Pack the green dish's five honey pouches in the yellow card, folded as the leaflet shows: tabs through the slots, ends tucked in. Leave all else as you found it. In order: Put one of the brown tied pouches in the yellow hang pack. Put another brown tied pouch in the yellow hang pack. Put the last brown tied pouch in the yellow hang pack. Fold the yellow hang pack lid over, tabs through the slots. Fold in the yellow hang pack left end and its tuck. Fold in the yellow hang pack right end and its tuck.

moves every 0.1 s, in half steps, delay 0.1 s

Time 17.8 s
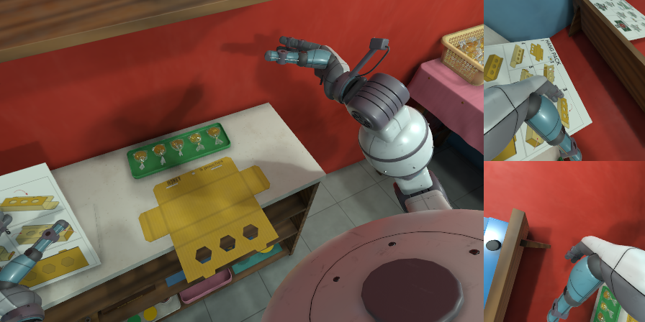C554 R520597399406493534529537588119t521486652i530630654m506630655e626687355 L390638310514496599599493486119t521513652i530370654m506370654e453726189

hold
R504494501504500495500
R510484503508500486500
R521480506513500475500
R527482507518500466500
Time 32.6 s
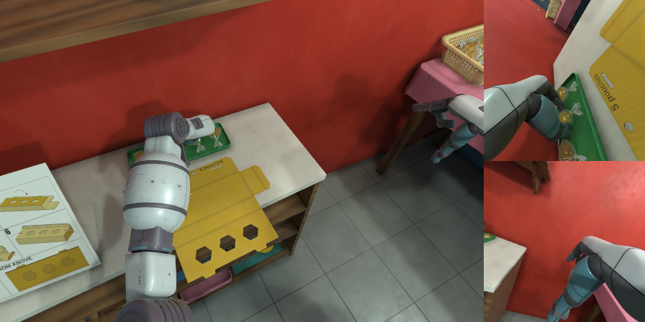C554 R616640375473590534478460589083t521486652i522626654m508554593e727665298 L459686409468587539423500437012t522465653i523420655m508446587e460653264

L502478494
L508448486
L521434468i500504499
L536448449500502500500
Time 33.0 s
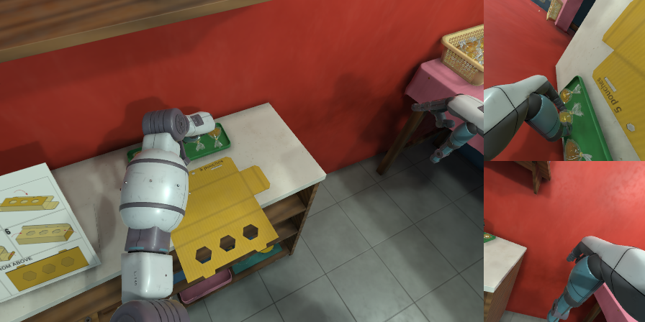C554 R616640375473590534478460589083t521486652i522626654m508554593e727665298 L460679407468587539423500437011t521465653i523421655m508445585e458652263

L552470429
L562486411498502499500e455520431
L572498399498504499500e455524423
L575500394e462526424
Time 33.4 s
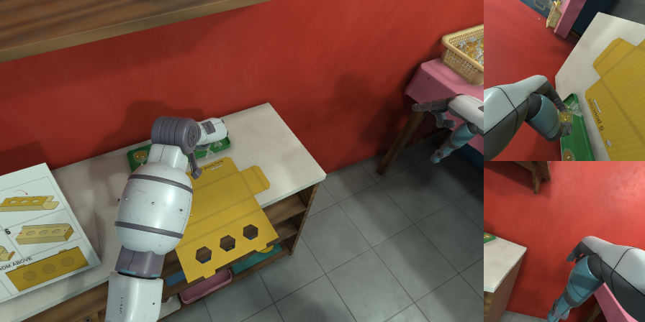C554 R616640375473590534478460589083t521486652i522626654m508554593e727665298 L473673389468586540422500438011t521465653i523422655m508445585e448655248

L576506397500504497500e470526430
L568510406
L553524427
L536536449497502498500
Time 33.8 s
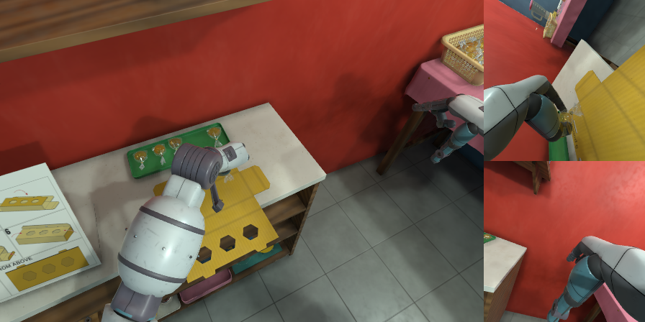C554 R616640375473590534478460589083t521486652i522626654m508554593e727665298 L487676370469586541421501439011t521465653i523422655m508445585e443661235

L519550474t500499500i500501500m500500501
L509554492t500503500i500496500m500500503
L501542498t500506500i499492500
L500516500i499493500m500500503
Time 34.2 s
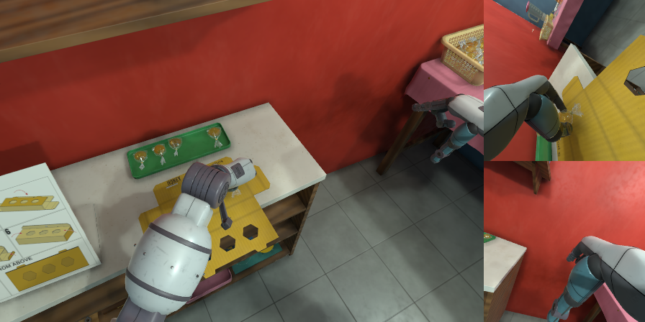C554 R616640375473590534478460589083t521486652i522626654m508554593e727665298 L489685367470587540420500440015t521467653i523419655m508445587e443665231

L500502500t500504500i499495500m500500503
Lt500502500
Lt500501500m500500503
hold
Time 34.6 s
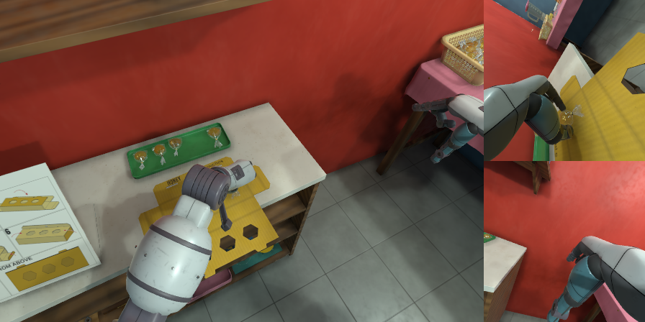C554 R616640375473590534478460589083t521486652i522626654m508554593e727665298 L489686367470587540420500440022t521472653i522412655m508445591e444666231

hold
Li500501500
L499494502
L491472506500498500500
L479448512500496500500t500502501i500498500
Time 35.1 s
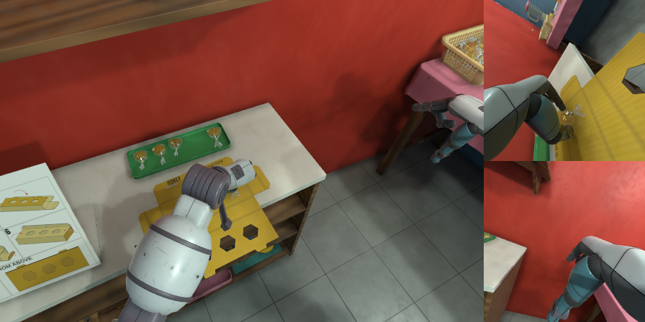C554 R616640375473590534478460589083t521486652i522626654m508554593e727665298 L489685367470587540420500440022t521472653i522413655m509445592e444666231

L460444523500492500500t500503501i499497500
L442456534500488500500t500503500
L421474545500484500500e496470522
L403484555502482501500i500499500
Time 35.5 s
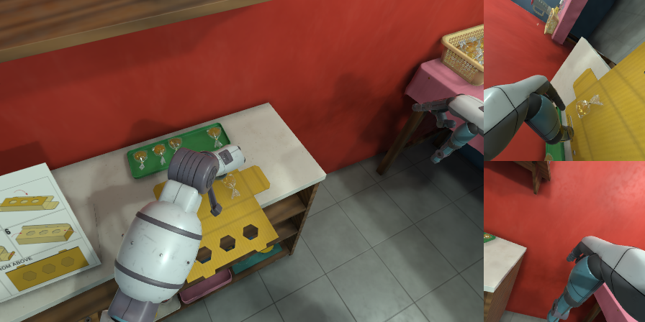C554 R616640375473590534478460589083t521486652i522626654m508554593e727665298 L480675372468587538425501434026t521475653i522410655m509445593e443660234

L393492559500480503500
L391492561500478500500
L391492561502478501500
L391494561502478501500
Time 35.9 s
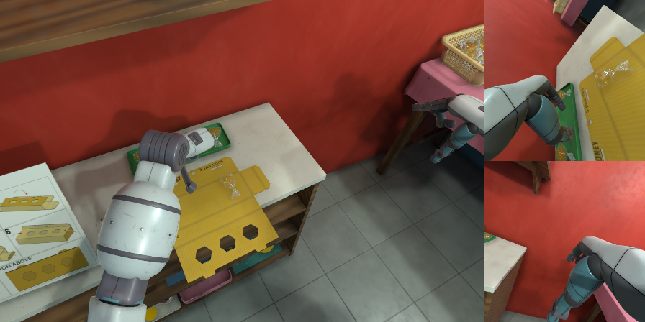C554 R616640375473590534478460589083t521486652i522626654m508554593e727665298 L457673384463587532435501424027t521475653i522409655m509445593e444655241

L390494562500478503500
L398494558500480503500e519464547
L435496536
L475498513503494502500
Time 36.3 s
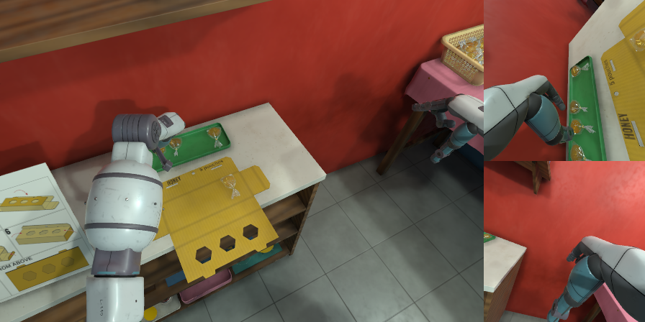C554 R616640375473590534478460589083t521486652i522626654m508554593e727665298 L436671395459587526446500416027t521475653i522409655m509445593e447649251

hold
hold
L493514502500514503500
L486530505500528500500
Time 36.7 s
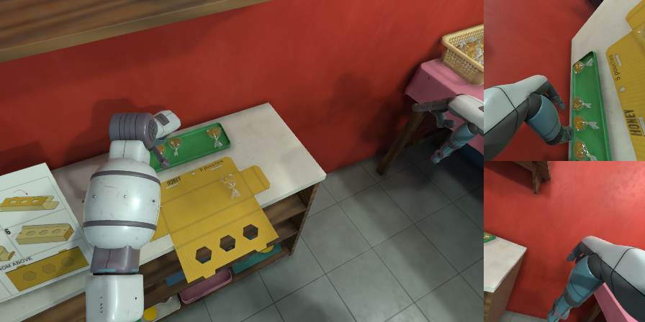C554 R616640375473590534478460589083t521486652i522626654m508554593e727665298 L434672396458587528444500417027t521475653i522409655m509445593e448648252

L482538507500534500500
L481538508500534500500
L484536508500528500500
L487538508500522500500t500498500i500503500
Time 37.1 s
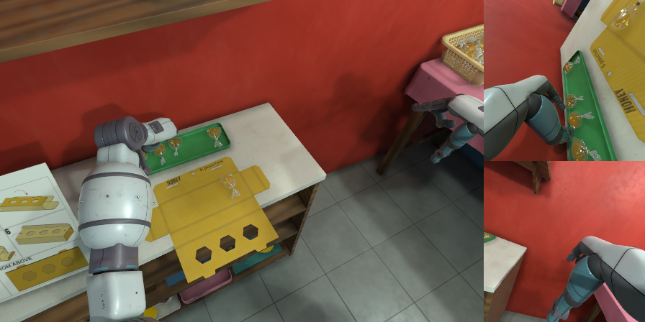C554 R616640375473590534478460589083t521486652i522626654m508554593e727665298 L431680398466587537427500432027t521475653i522409655m509445593e451650255

L490536507500512500500t500495500i500506500
L494534505t500492500i501509500
L498522503t500490500i501506500
L499510502500500500500t500496500i501506500
